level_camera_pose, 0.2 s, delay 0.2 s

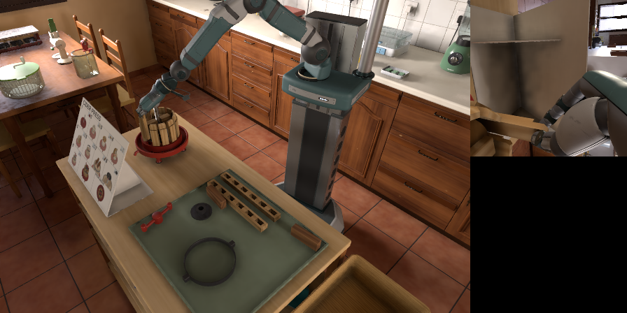R -380 664 1098, -55 75 37, -55 1 -84, 0, tips 16 36 124, 16 56 126, 7 45 63. Base. Camera 1715, -1 63 78, 100 2 0
R405666525445575537445501416000t500500500i500500500m500500500 B500500500

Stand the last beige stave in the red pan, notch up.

R406671525445575537445500416000t501509497i501491497
